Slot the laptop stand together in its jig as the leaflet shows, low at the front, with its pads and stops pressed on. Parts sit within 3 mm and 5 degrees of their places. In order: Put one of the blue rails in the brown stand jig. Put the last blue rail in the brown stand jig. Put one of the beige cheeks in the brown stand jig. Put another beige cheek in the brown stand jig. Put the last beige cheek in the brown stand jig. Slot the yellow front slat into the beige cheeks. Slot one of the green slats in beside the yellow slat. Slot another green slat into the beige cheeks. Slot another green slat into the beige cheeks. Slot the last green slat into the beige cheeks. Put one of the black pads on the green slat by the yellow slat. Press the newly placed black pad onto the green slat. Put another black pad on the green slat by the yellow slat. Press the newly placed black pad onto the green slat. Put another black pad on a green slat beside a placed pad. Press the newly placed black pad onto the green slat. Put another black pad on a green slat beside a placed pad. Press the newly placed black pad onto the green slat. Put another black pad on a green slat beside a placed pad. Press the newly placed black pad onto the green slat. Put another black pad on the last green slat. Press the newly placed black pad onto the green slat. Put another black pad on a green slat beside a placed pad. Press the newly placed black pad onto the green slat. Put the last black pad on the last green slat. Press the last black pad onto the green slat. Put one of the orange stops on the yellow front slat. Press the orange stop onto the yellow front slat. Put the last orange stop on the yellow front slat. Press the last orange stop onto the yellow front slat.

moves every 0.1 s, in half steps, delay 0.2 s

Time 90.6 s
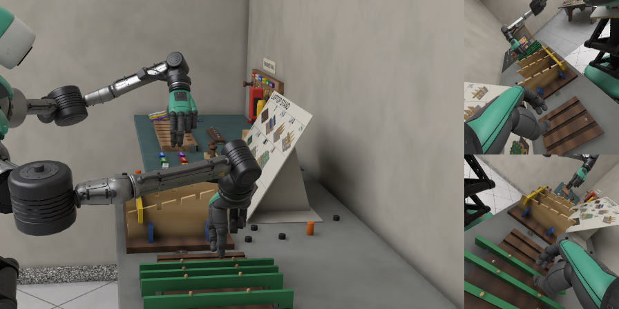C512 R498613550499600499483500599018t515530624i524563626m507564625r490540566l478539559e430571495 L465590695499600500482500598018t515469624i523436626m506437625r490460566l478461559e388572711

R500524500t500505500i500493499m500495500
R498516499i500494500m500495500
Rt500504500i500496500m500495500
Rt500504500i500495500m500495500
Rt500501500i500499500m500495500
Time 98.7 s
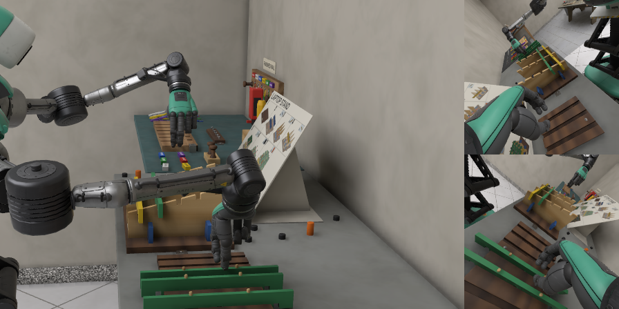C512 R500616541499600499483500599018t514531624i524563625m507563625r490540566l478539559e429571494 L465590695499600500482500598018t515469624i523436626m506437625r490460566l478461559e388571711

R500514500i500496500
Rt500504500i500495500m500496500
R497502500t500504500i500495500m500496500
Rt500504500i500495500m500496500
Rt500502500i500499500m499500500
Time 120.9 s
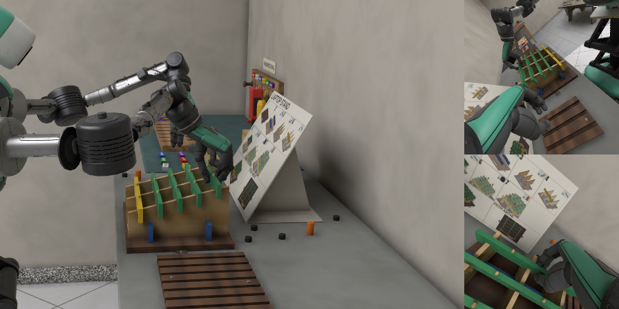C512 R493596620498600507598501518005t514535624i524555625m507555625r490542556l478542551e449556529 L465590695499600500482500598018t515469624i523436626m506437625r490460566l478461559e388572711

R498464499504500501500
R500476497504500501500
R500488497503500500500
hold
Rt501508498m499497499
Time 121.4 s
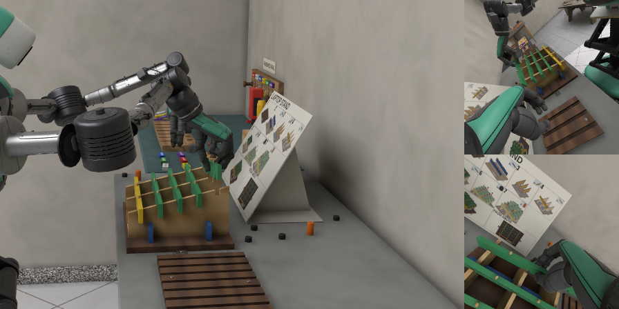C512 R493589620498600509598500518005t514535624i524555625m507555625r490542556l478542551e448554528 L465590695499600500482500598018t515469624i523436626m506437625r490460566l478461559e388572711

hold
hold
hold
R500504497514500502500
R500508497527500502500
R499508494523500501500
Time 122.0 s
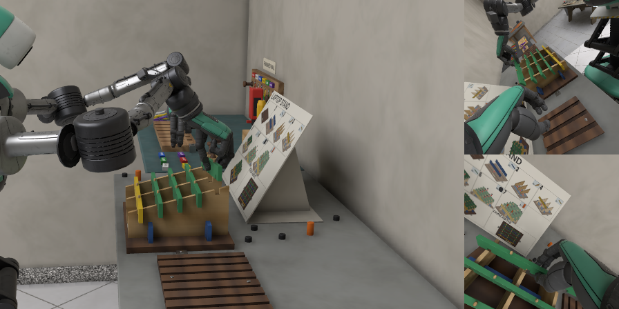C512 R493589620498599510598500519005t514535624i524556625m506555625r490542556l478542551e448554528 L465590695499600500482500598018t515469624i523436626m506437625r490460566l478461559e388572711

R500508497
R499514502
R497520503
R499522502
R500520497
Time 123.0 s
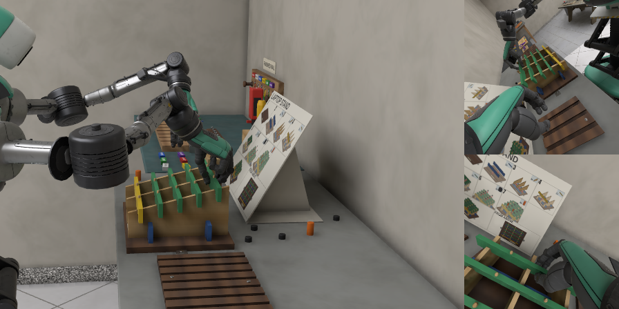C512 R493597620497597522598499518005t514535624i524556625m506556625r490542556l478542551e447560522 L465590695499600500482500598018t515469624i523436626m506437625r490460566l478461559e388572711

Rt502506498i500498499m500497499
Rt501502500i500499500m500499500
Rt500499500i500501500m500501500
Rt499499500i500501500m500501500
Rt500498500i500502500m500502500
Rt500498500i500503500m500503500
Rt500497500
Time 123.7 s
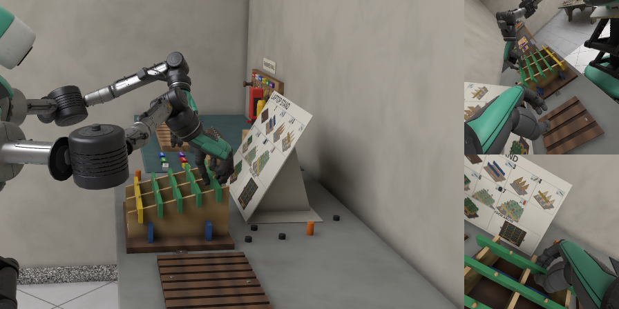C512 R493597620497597522598499518008t514534624i524557625m506557626r490542556l478542551e447560522 L465590695499600500482500598018t515469624i523436626m506437625r490460566l478461559e388572711

Rt500499500i500503500m500503500r500499502l500499501
Rt501500500r500498506l500498505
Rm500502500l500499504
R499496502t501499500i500503500m500503500l500499503
R499474502500496500500t501497500i500504500m500505500r500500502l500500502
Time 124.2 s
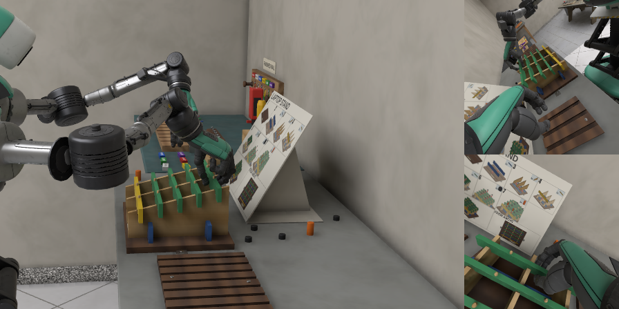C512 R493597620497597522598499518014t514532624i524561625m506561626r490540561l478540555e447560522 L465590695499600500482500598018t515469624i523436626m506437625r490460566l478461559e388572711

R499450502499488502500i500504500m500504500r500500502
R511446496496474499500r500500502l501500502
R526460491494458498500t500499500r500500502
R544486482491448498500r500500502l501500502
R558506478490444497500
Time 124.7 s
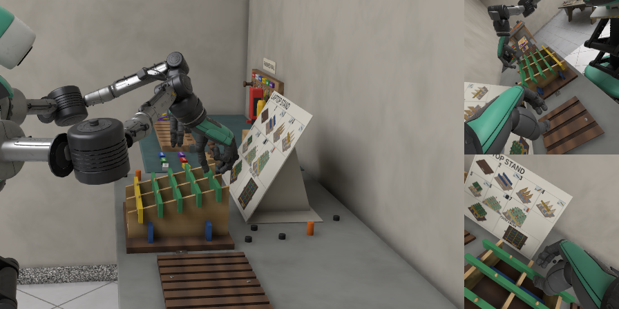C512 R495588619494598519594499535022t515529624i524565625m506566626r490540564l479540558e447558522 L465590695499600500482500598018t515469624i523436626m506437625r490460566l478461559e388572711

R566528471489442494500
R564542467492440491500e504520508
R553560461492440491500l500499501
R543570458493440489500
R526580456493440489500
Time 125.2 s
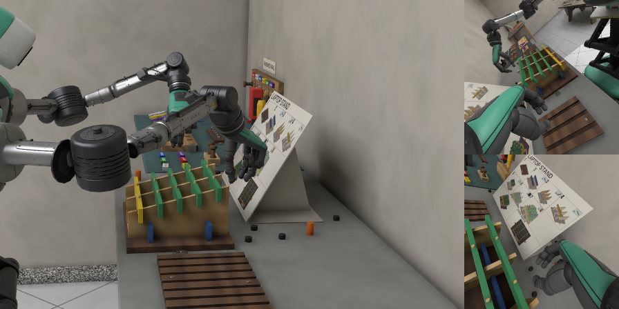C512 R510596611492599507564500577022t515529624i524565625m506566626r490540566l479539559e448563524 L465590695499600500482500598018t515469624i523436626m506437625r490460566l478461559e388572711

R515580457495442491500
R502572463495448491500
R497558469496458492500
R497534482499474494500
hold
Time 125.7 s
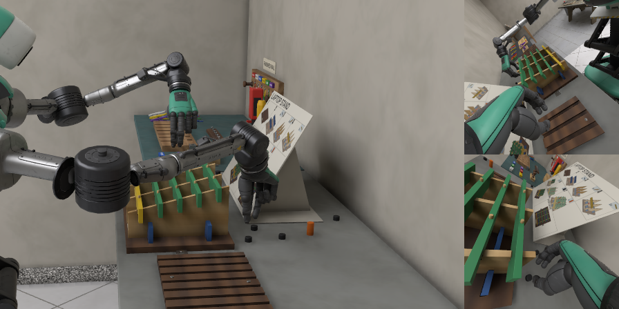C512 R514615601498600500522501597022t515529624i524565625m506566626r490540566l479539560e447573525 L465590695499600500482500598018t515469624i523436626m506437625r490460566l478461559e388572711

hold
hold
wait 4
R497512500
R497524500499500502500
R498534499
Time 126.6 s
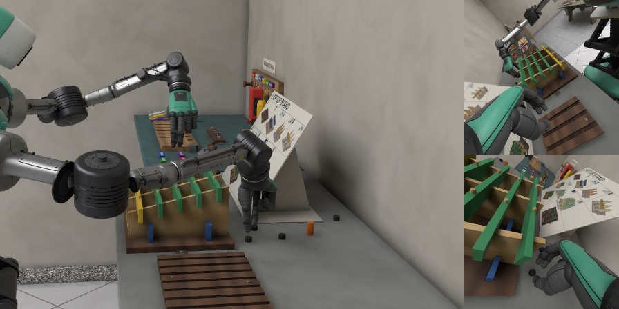C512 R514617600499600500518500598022t515529624i524565625m506566626r490540566l479539560e447573525 L465590695499600500482500598018t515469624i523436626m506437625r490460566l478461559e388572711

R498532499t500503500i500497500m500497500
R498524499t500505500i500495500m500494500
R500512500t500505500i500495500
Rt500505500i500494500m500494500
Rt500505500i500494500m500494500
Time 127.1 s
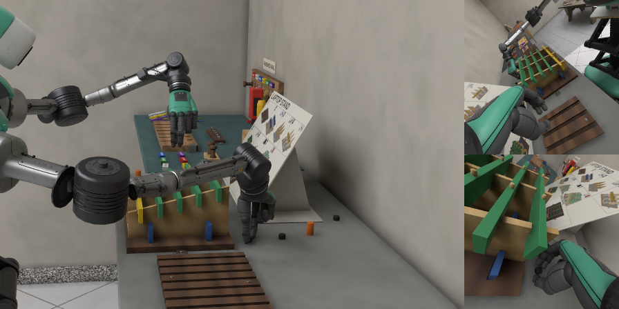C512 R513624600498600500518501598015t515532624i524562626m506562626r490540566l479539560e447577525 L465590695499600500482500598018t515469624i523436626m506437625r490460566l478461559e388572711

Rt500503500i500494500m500497500
R498502499t500502499i500497499
Rt500507498i499498499m500497498l500500499e501494496
R498496499t501512496i499497498m500495497r500500497l501500498
R502470501500498500500t501515495i498495498m500494497l501500497
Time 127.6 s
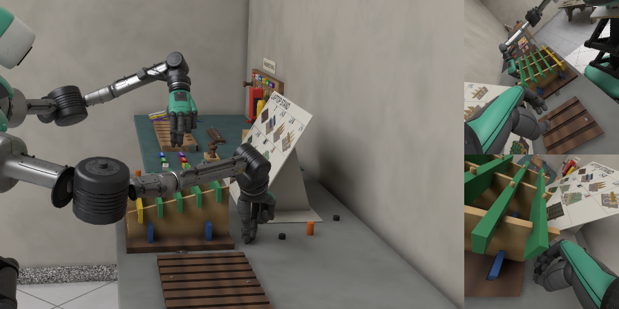C512 R513624601498600500518501598009t515533625i524556626m506558626r490540566l479539560e447577525 L465590695499600500482500598018t515469624i523436626m506437625r490460566l478461559e388572711

R502436507500496500500r500500497
R499398523500494500500m499493497r500500497l501500497
R491378536500494500500t501512496i499494498r500500497
R467374543500494500500r500500497l501501498e507444516
R440384538500496500500r500500497l500500498e499448494
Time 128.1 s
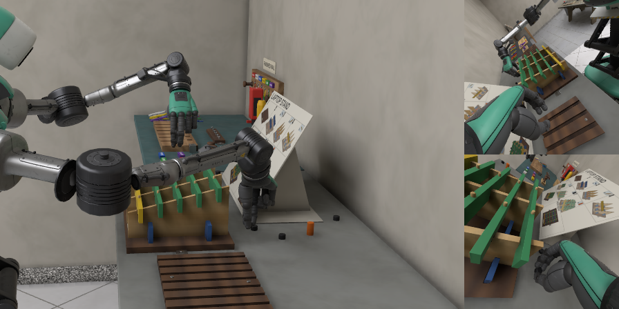C512 R513613602498600500516501599007t515536624i524557625m507558626r490540562l479539556e448571527 L465590695499600500482500598018t515469624i523436626m506437625r490460566l478461559e388572711

R410404527e491464467
R388428516500500500500r500501497l500500498e484478448
R372462503500502500500e478492432
R366488495499504502500e471500426
R368520489500506503500r499501499l500501499e468510429
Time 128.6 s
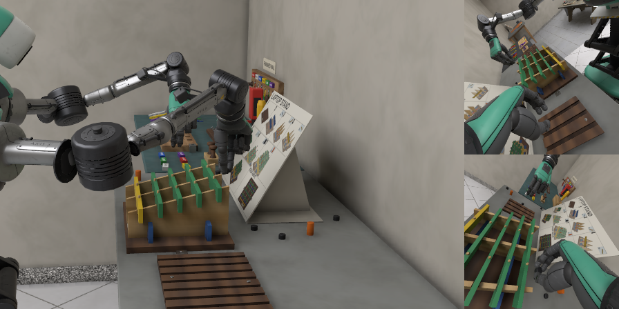C512 R493585611499600499513501599007t515536624i524557625m506558625r491541558l479539553e446560520 L465590695499600500482500598018t515469624i523436626m506437625r490460566l478461559e388572711

R380538488500506503500e467514436
R408556491500504503500e473518451
R440558494500504503500t500511497r500502499l500501499
R471540497
hold
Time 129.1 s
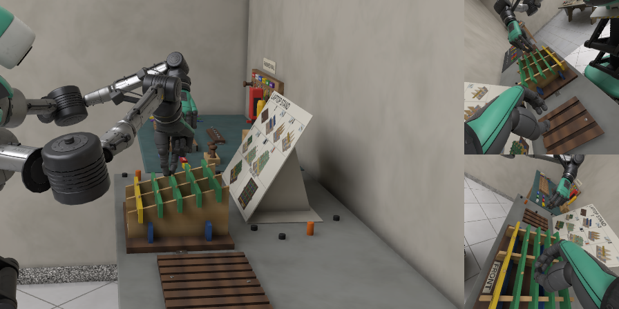C512 R465592608499600499518501598007t515536624i524557625m506558625r490542557l479540552e439563505 L465590695499600500482500598018t515469624i523436626m506437625r490460566l478461559e388572711

hold
R500500500
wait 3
R500502500
hold
hold
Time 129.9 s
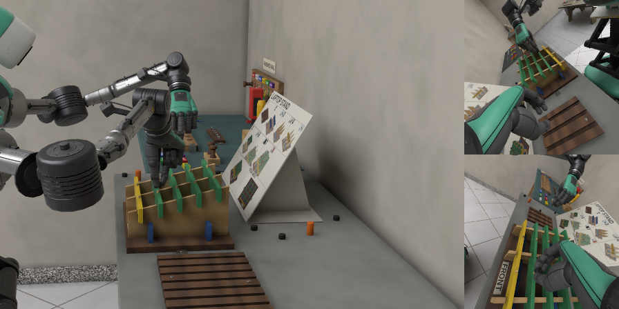C512 R462595608498600499518501598007t515535624i524556625m506558625r490543556l478541551e439564505 L465590695499600500482500598018t515469624i523436626m506437625r490460566l478461559e388572711

hold
R500504497
R500508497
R498514499
R500514500
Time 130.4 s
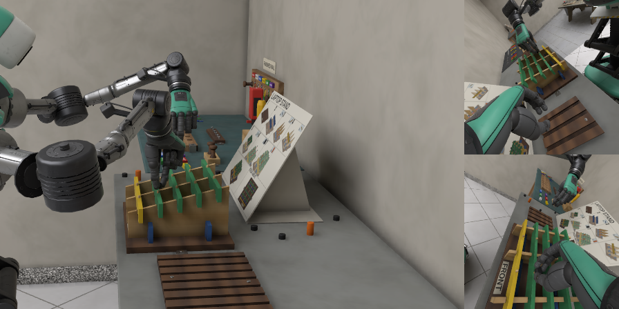C512 R462596608498600499518501598007t515535624i524556625m506558625r490543556l478541551e439565504 L465590695499600500482500598018t515469624i523436626m506437625r490460566l478461559e388572711

R500510500
hold
hold
Rt500506498i499497499m500497499
Rt501500500i500501500m500499500
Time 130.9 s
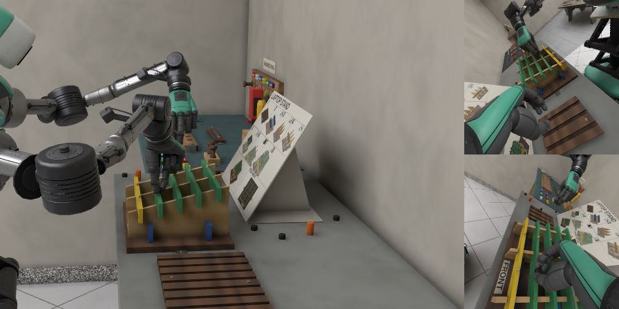C512 R462598608498600500518501598007t515535624i524556625m506558625r490543556l478541551e438565504 L465590695499600500482500598018t515469624i523436626m506437625r490460566l478461559e388572711

Rt500499500m500501500
Rt500499500i500502500m500502500
Rt500498500i500502500m500503500
Ri500503500
Ri500502500
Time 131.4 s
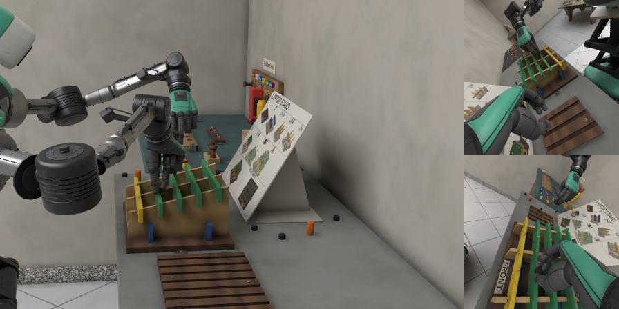C512 R462599608498600499518501598012t515533625i524559625m506560626r490543556l478541551e438566504 L465590695499600500482500598018t515469624i523436626m506437625r490460566l478461559e388572711

Ri500502500r500499502l500499503
R500492500t500496500i500505500m500504500r500498506
R501480498r500499504l501498506
R503478490t500497500r500497504
R506484477r500498504
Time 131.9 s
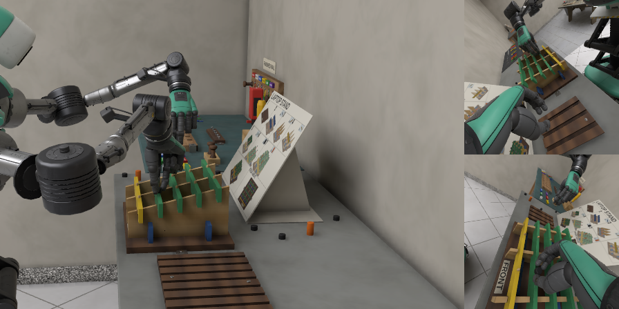C512 R463597608498600499518501598020t515529625i524564625m506564626r490541560l478540554e438565504 L465590695499600500482500598018t515469624i523436626m506437625r490460566l478461559e388572711

R507494472l500500502
R505504481l500500502
R502514491r500500502
R500520497l500500502
R500526497r500501501
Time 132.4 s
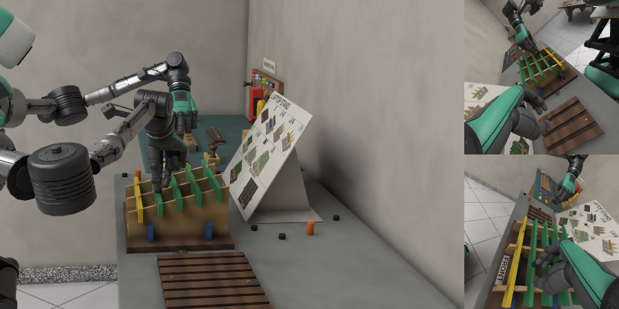C512 R464596603498600500518500598022t515528625i524565625m506565626r490539564l479539559e436565501 L465590695499600500482500598018t515469624i523436626m506437625r490460566l478461559e388572711

R500532497r500501501
R501532496i500502501
Ri500504502
hold
Ri501506503
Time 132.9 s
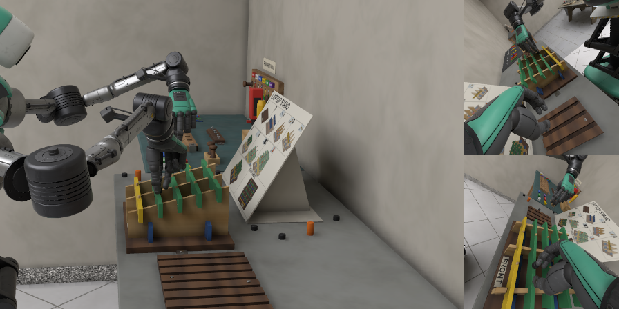C512 R464597604499600502518498598021t515528625i523562624m506565626r490540566l478539560e436566501 L464590695499600500482500598018t515469624i523436626m506437625r490460566l478461559e388572711

hold
R501520496496500502500i501507503
R500502500497500500500i501507503
R506480502498504499500
R516458506498514499500i501507502
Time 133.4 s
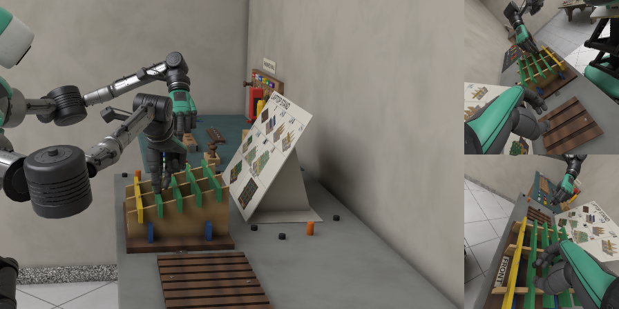C512 R464596603498600502519498598022t515528625i523564625m506565626r490540566l478539560e436566501 L465590695499600500482500598018t515469624i523436626m506437625r490460566l478461559e388572711

R538442511498524499500i500500499e516470521
R565444515498532499500i500497499e525470536
R596456522500538500500i499496499e530474548
R616470526499544502500e534478559
R623492527497550500500e533482567
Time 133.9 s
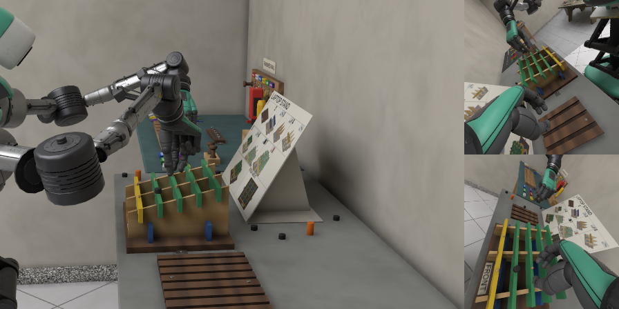C512 R477585607499600502539499592023t515528625i524567626m506565626r490540566l478539560e440560508 L465590695499600500482500598018t515469624i523436626m506437625r490460566l478461559e388572711

R622518529498552499500i500499499e530492567
R612546528500554497500
R598576527500554497500
R580598525498554499500
R563610524498550499500
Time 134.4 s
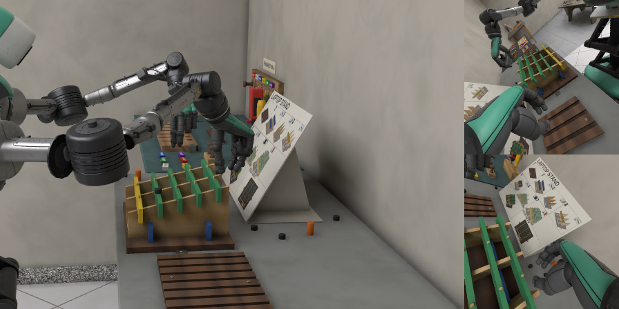C512 R506592614499600501576500565022t515528625i524565625m506565626r490540566l478539560e448559525 L465590695499600500482500598018t515469624i523436626m506437625r490460566l478461559e388572711

R546608523500544497500e510530550
R529592521501536498500
R514562517501526498500
R505532509
hold
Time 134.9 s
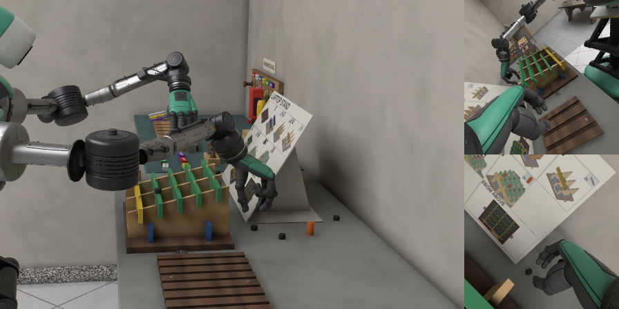C512 R517615620499600501594501535022t515528625i524565625m506565626r490540566l478539560e450566537 L465590695499600500482500598018t515469624i523436626m506437625r490460566l478461559e388571711

hold
hold
hold
R500516500
R499530502499500502500
R499538502
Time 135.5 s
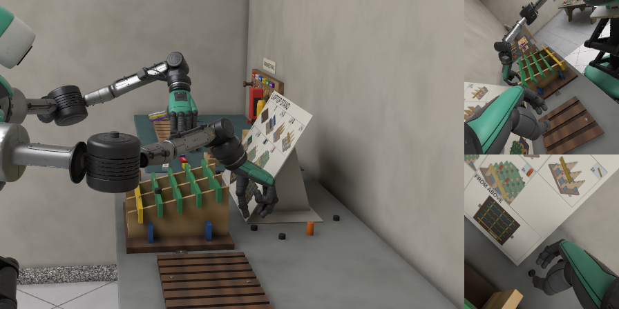C512 R517617620499600501594500534022t515528625i524565625m506565626r490540566l478539560e450567538 L465590695499600500482500598018t515469624i523436626m506437625r490460566l478461559e388571711

R499532502t500504499i500498500m500496499
R498524499t500506499i500496500m500494499
R498512499t500506500
R500504500i500496500m500495500
Rt500504500i500496500m500496500
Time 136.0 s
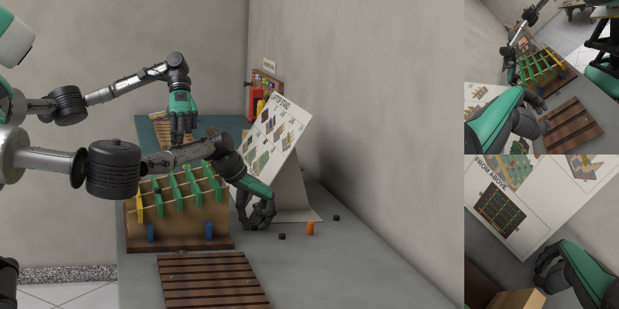C512 R517624620499600500594501534014t515532624i524562625m506560625r490540566l478539560e450570538 L465590695499600500482500598018t515469624i523436626m506437625r490460566l478461559e388571711

Rt500506499i500496500m500496500
R500504500t500502499i500496500m501500500
Ri500496500m500501500
R501498498t501505499i500499500m500498499l501500499
R498470496500498500500t501510498i499498499m500495498r500500498l501501498
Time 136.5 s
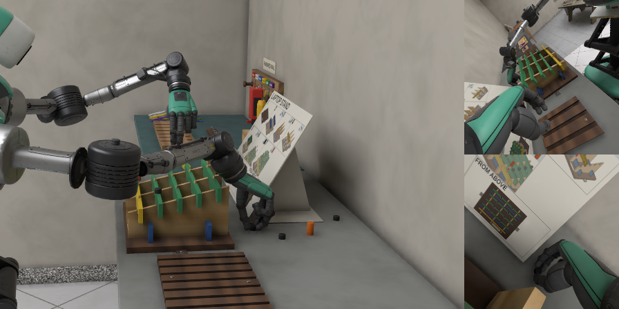C512 R517624620499600500594501534010t515533625i524558626m506558625r490540566l478539560e450570538 L465590695499600500482500598018t515469624i523436626m506437625r490460566l478461559e388572711

R492438491500492500500t502515496i499496498m500494498r500500497l501500497e501470480
R476404491500482500500t501512497e498458467
R458388494500474500500i499494498r500500497l500500497e495456465
R444380505500466500500m499494497r500500497e493456468
R433384515500458500500t501511496r500500497l501501498
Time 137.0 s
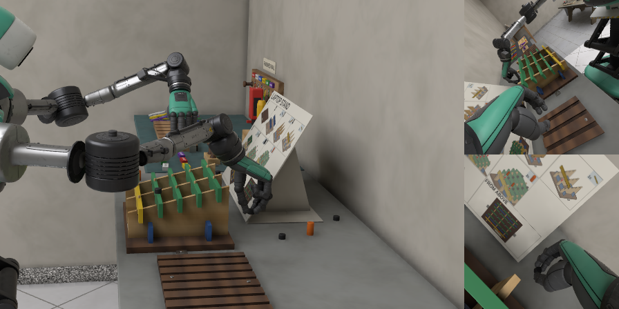C512 R513607619499600500590501544008t515535625i524558625m507557625r490540563l479539557e450563533 L465590695499600500482500598018t515469624i523436626m506437625r490460566l478461559e388572711

R420404524500452500500r500500497l501501498
R408424530499450502500l500501498
R393452531499450502500r500501497l500500498
R382476532500450503500l500500498e496496486
R379502530500450503500e497508487
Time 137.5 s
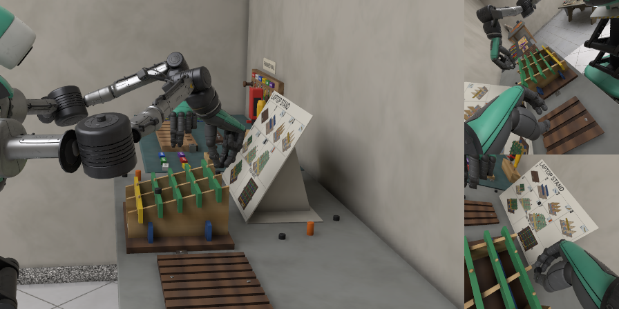C512 R492585625499600500566501575007t515535624i524558625m506556625r491540559l479540553e449557528 L465590695499600500482500598018t515469624i523436626m506437625r490460566l478461559e388572711

R380518528502450501500i498493498r499501499l500501499e497514487
R390534526502454501500
R407542521499460502500
R434546513499466502500i499493497r500501499l500501499
R462544508500474503500
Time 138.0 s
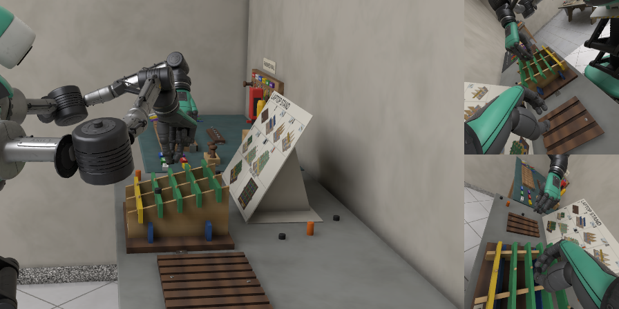C512 R463590631499600500530501595007t515535624i523558626m506556625r490542557l479541552e448560526 L465590695499600500482500598018t515469624i523436626m506437625r490460566l478461559e388572711

R483530504500486503500
R494512501502494501500
hold
R500498500500500500500
hold
